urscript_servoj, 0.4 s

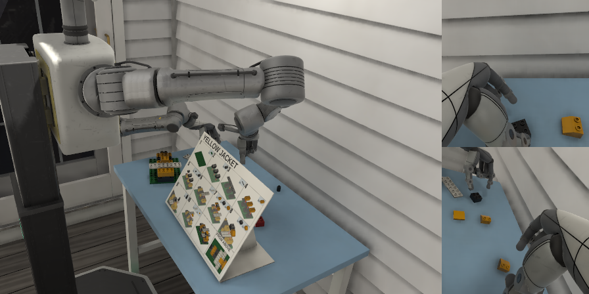R joints 89 59 -108 107 -115 23 -141, 563 -130 904, 0 0 -100, 70 71 0, 26, tips 15 22 122, 17 80 124, 7 47 80, -11 43 72. L joints 11 26 -32 110 6 -62 74, 611 161 807, 17 -47 -86, -94 -34 0, 34, tips 13 -16 134, 16 -86 135, 7 -47 80, -11 -44 71. Torso joints 752. Base. Camera -170 -1097 1572, 49 74 -46, 85 -52 6
servoj([1.5570, 1.0293, -1.8931, 1.8601, -2.0092, 0.4025, -2.4634]) # right
rq_move(191) # right
set_thumb([0.015, 0.022, 0.122]) # right
set_index([0.017, 0.080, 0.124]) # right
set_middle([0.007, 0.047, 0.080]) # right
set_ring([-0.011, 0.043, 0.072]) # right
servoj([0.1930, 0.4538, -0.5538, 1.9256, 0.1117, -1.0875, 1.2981]) # left
rq_move(172) # left
set_thumb([0.013, -0.016, 0.134]) # left
set_index([0.016, -0.086, 0.135]) # left
set_middle([0.007, -0.047, 0.080]) # left
set_ring([-0.011, -0.044, 0.071]) # left
set_torso([0.752])
set_base([0.000, 0.000, 0.0000])

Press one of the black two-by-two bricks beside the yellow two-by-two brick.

rq_move(192) # right
servoj([0.1823, 0.4428, -0.5550, 1.9074, 0.0939, -1.0705, 1.3015]) # left
rq_move(177) # left
set_thumb([0.014, -0.018, 0.134]) # left
set_index([0.016, -0.083, 0.135]) # left
